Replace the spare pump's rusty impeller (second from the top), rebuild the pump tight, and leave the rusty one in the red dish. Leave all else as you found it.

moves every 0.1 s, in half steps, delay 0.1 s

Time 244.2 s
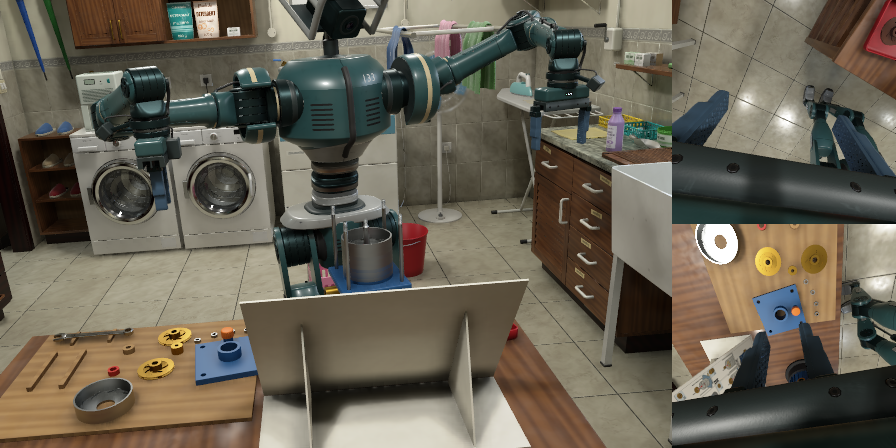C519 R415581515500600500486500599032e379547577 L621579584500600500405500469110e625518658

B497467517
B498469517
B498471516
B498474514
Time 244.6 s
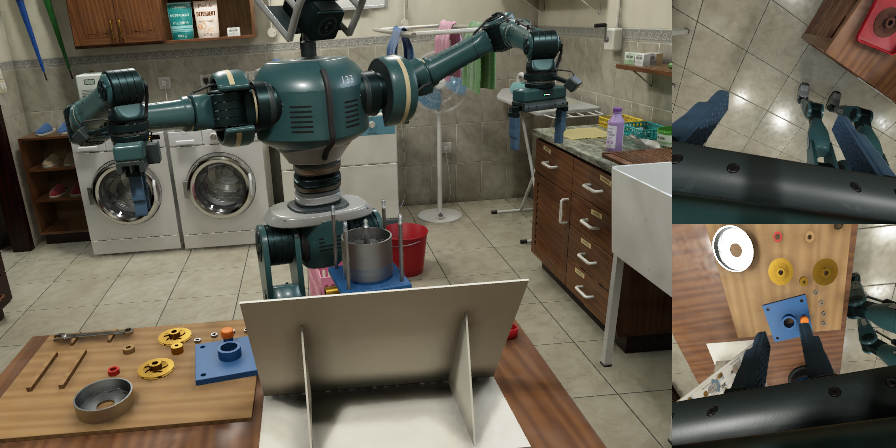C519 R409581507500600500481500598032e368547567 L610579587500600500407500464110e610518662

B498478511
B498481510
B498485508
B499489506
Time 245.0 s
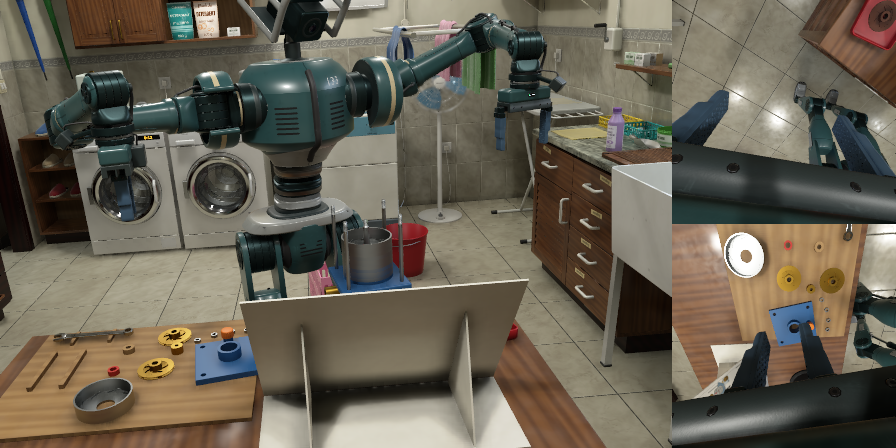C519 R404581502500600500478500597032e361547560 L603579589500600500408500460110e599518663

B500493504
B500496502
hold
hold
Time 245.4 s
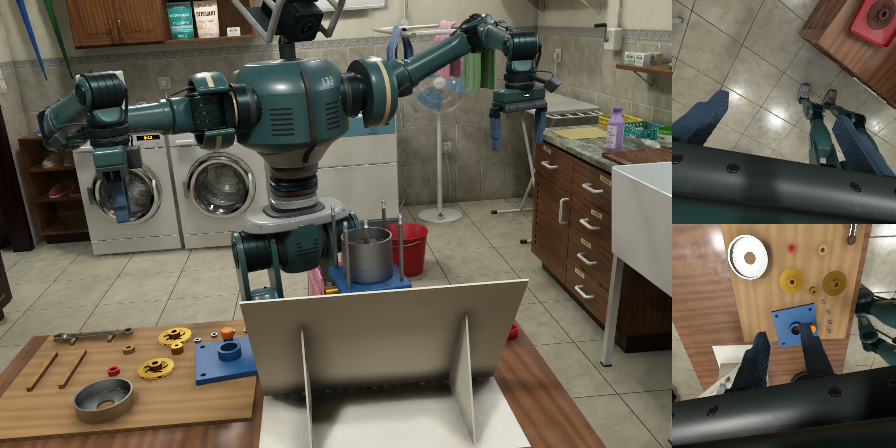C519 R403581501500600500477500597032e359547558 L601579589500600500409500460110e595518664

hold
hold
hold
R499520501500500500504
R499544501
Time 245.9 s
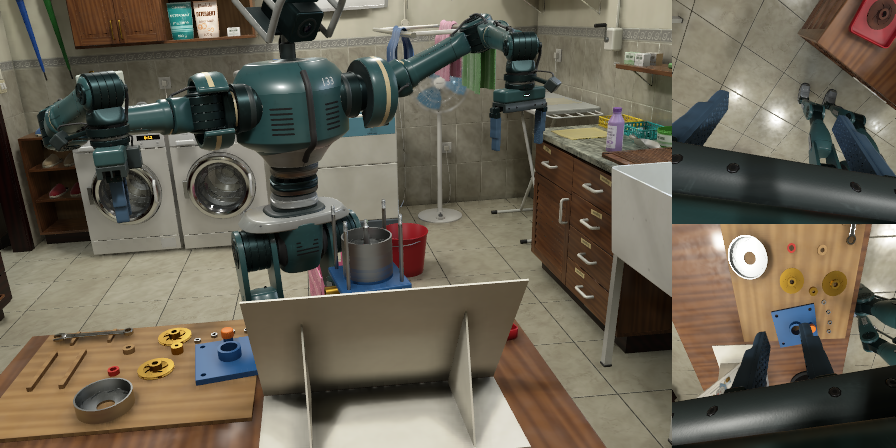C519 R403581501500600500477500597032e359547558 L601579589500600500409500460110e595518664

R499568501
R499584501
R499594501
R500594503
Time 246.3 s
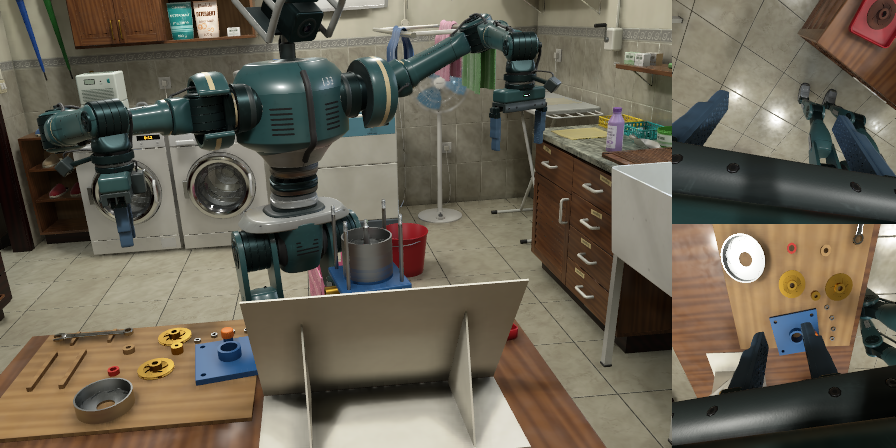C519 R403595501500600500477500597036e357549560 L601579589500600500409499460110e595518664

R499596504
R499596504
R499596501
R499598501
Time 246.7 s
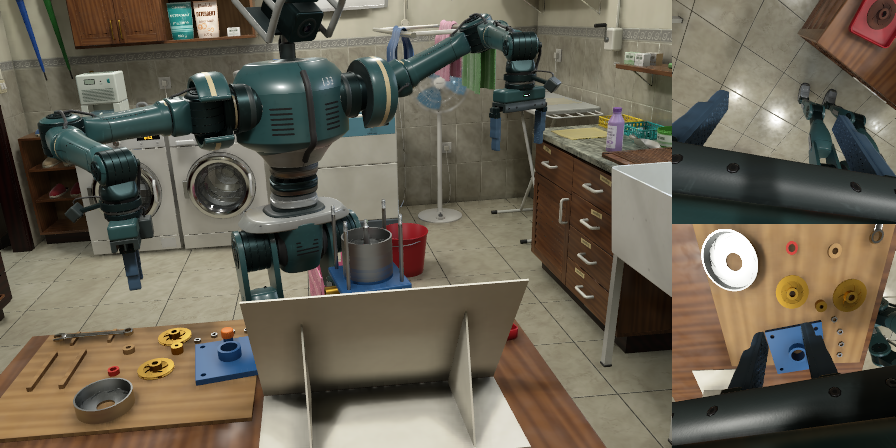C519 R402616502500600500477500597036e357552561 L601579589500600500409499460110e595518664

R500596503
R500596503
R500590503
R499582501e516516482
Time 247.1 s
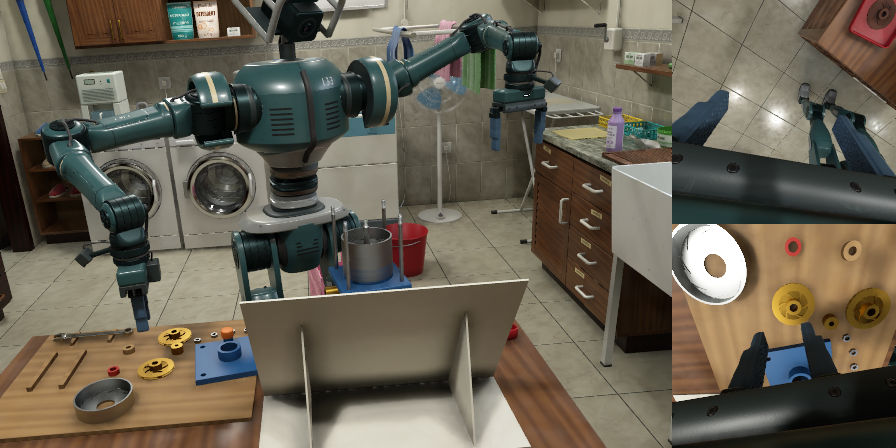C519 R402637503500600500476500597036e359556558 L601579589500600500409499460110e595518664

R499564501e514510483
R500540500
R501518501501502499500
hold
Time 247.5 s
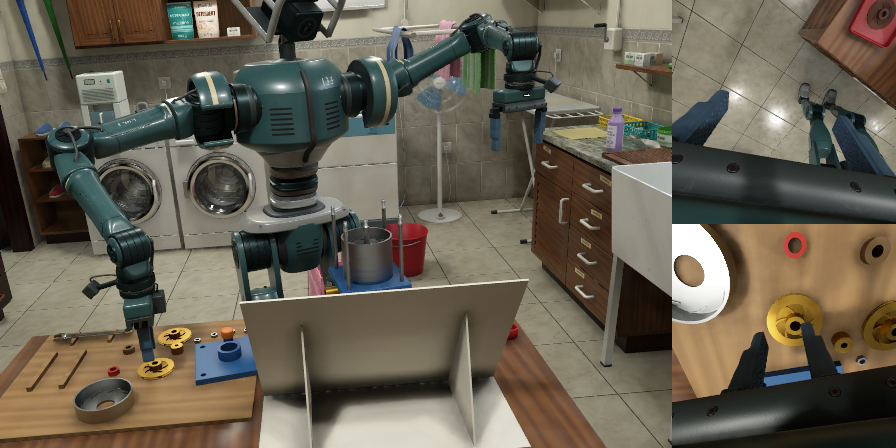C519 R402651503500600500476500597036e362559555 L601579589500600500409499460110e595518664

R500500500500500500500
hold
R501502501
R503508511
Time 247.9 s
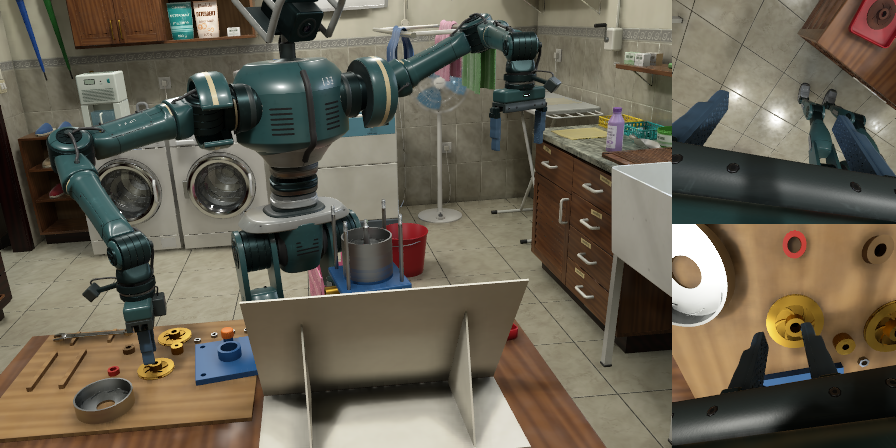C519 R402652503500600500477500597036e362559555 L601579589500600500409499460110e595518664

R502514520
R500522517
R500528508
R501526501
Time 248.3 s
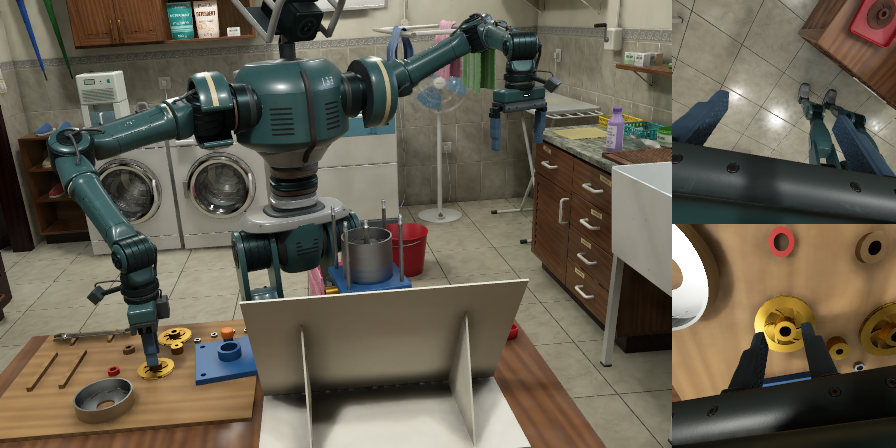C519 R402655507500600500477500597036e362560555 L601579589500600500409499460110e595518664

R500520500
R500510500
hold
hold
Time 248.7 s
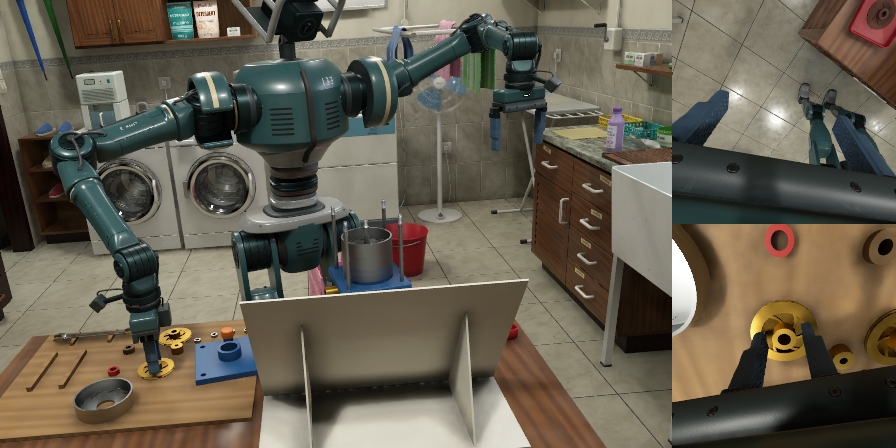C519 R402659507500600500477500597036e363561554 L601579589500600500409500460110e595518664

R500500500499500499464
hold
hold
hold
hold
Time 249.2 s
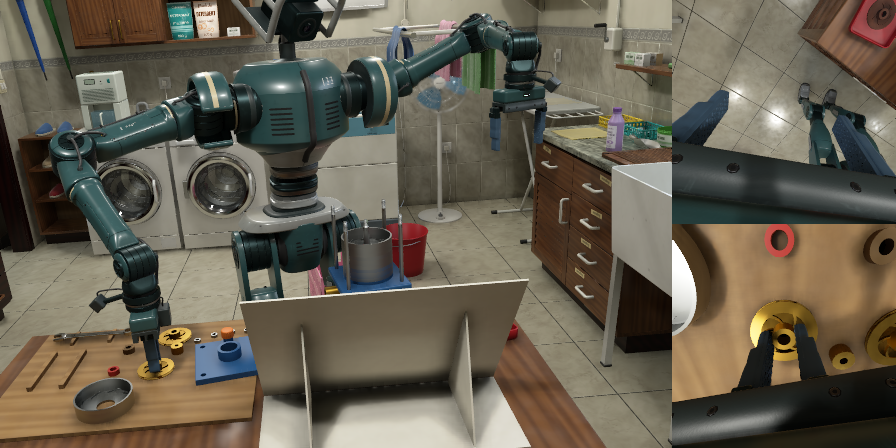C519 R402659507501600500477501597023e363561554 L601579589500600500409500460110e595518664

hold
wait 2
R500474500
R507448502
R527426505
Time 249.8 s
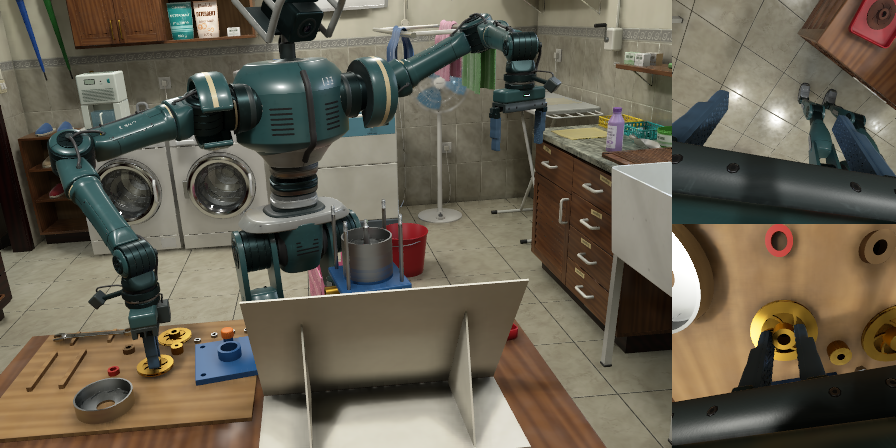C519 R402655507501600500477501597023e362560555 L601579589500600500409500460110e595518664

R545416509
R561414511500498503500
R570416513
R575420514
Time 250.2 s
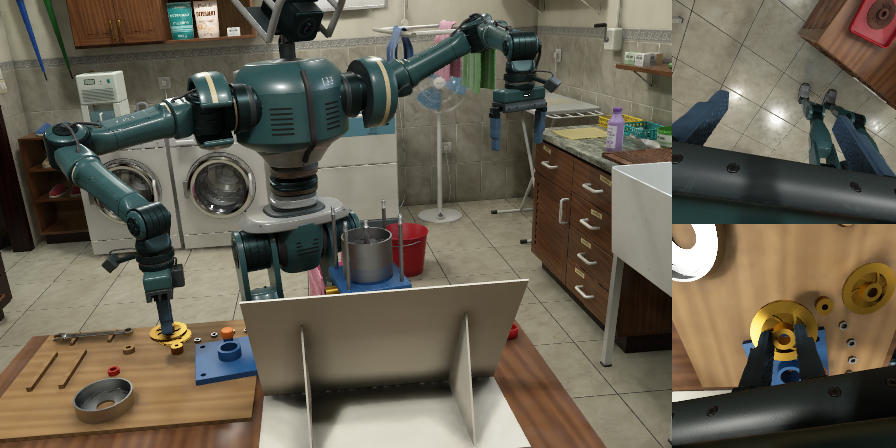C519 R413638509500600499476501597023e361557556 L601579589500600500409500460110e595518664

R575420514
R573422516e526486469
R575420514e529482467
R573420516
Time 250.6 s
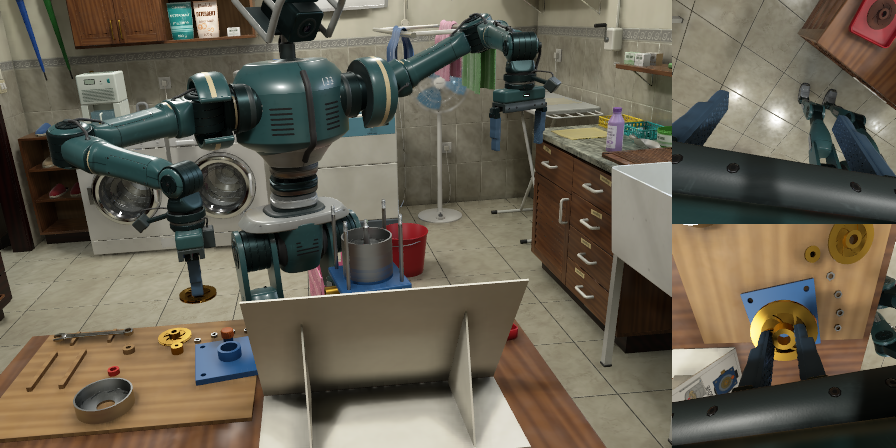C519 R429621512500600499476500597023e365555551 L601579589500600500409500460110e595518664

R573420516
R575420514
R575422514
R575424514
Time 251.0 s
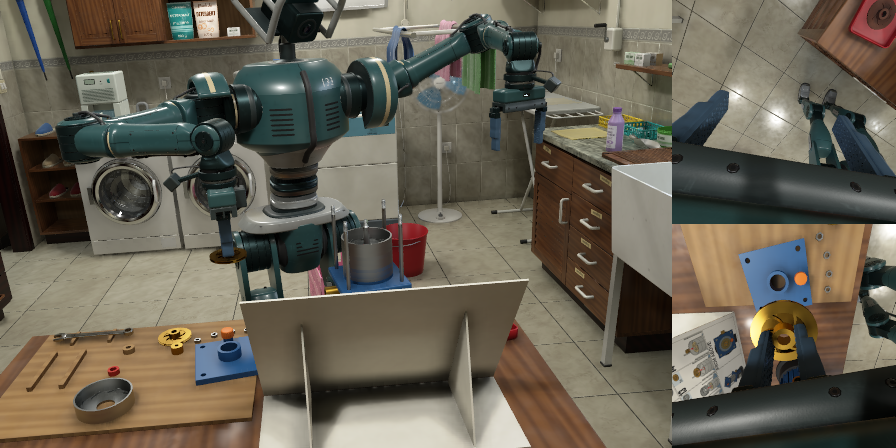C519 R446603515500600499476500597023e374551542 L601579589500600500409500460110e595518664

R576428516
R586436517
R594450517
R601468519e594474468
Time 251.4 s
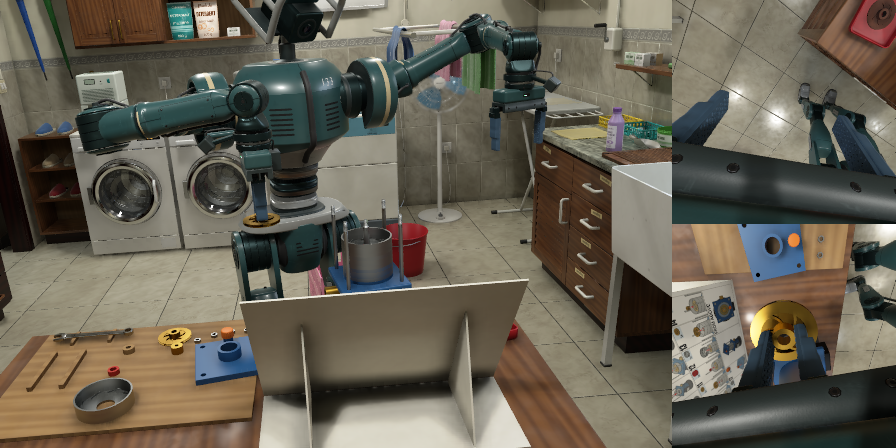C519 R464588518500600500477500597023e389546534 L601579589500600500409500460110e595518664

R604482519e592478475
R609494520
R607504522
R607508522501500499500
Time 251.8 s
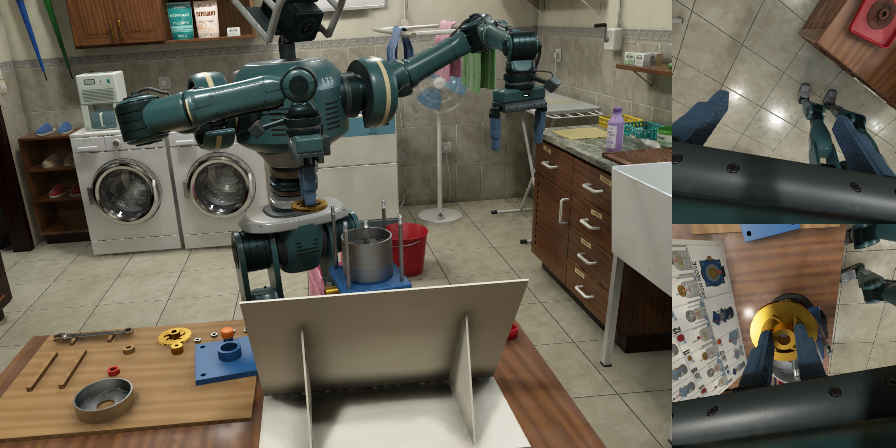C519 R486585522499600500477500597023e410541528 L601579589500600500409500460110e595518664

R601508519
R585510516
R568514513
R537524506
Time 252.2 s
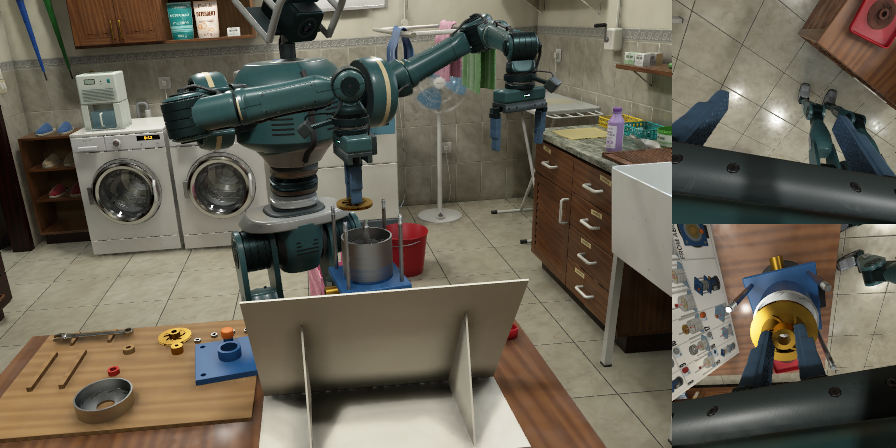C519 R507587526499600500477500597023e431541528 L601579589500600500409500460110e595518664

R513534502
R500524500
hold
hold
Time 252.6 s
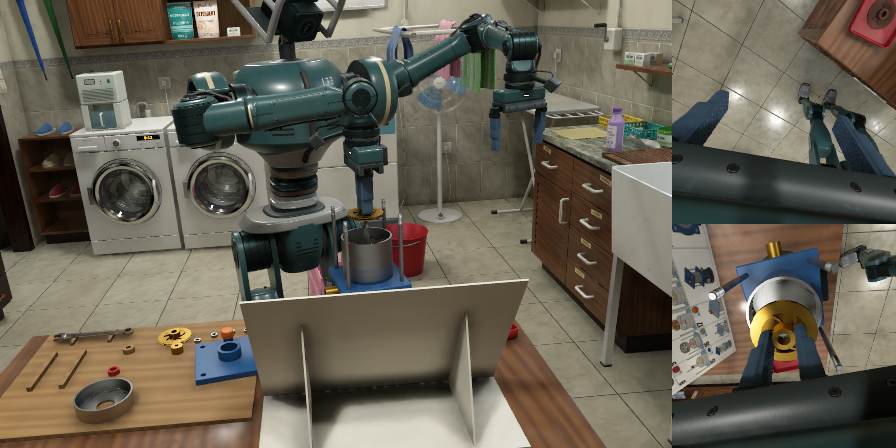C519 R510593526500600500477500597023e436544528 L601579589500600500409500460110e595518664

hold
R499508499
R499518499
R500526500
R500528500
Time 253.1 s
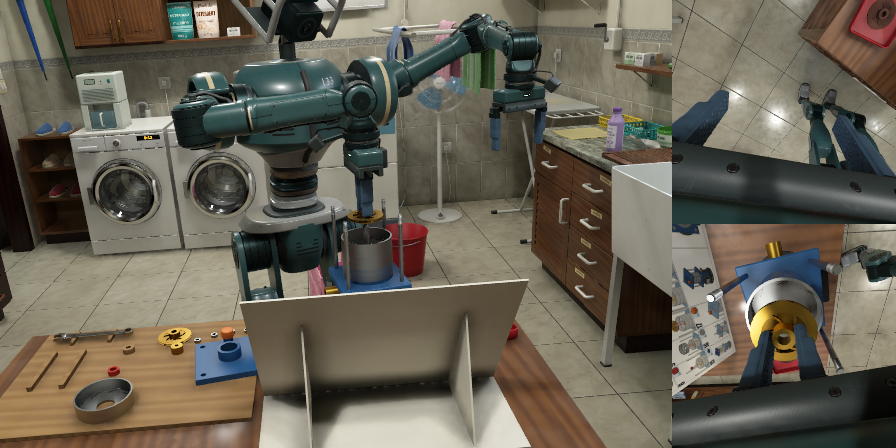C519 R510595526500600500477500597023e435545528 L601579589500600500409500460110e595518664

R500528500
R500530500
R500530500
R500528500
